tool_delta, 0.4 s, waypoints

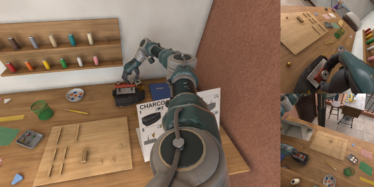R -53 527 642, 0 100 -1, -94 0 -34, 34, tips 15 22 124, 23 72 125, 7 72 125, -10 40 66, -22 39 59. Base. Head -60 45. Camera 705, 0 71 71, 100 0 0

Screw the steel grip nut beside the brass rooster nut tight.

R499500502500500500485t500507500i500492500m500494500r500500500l501500499 B500500500
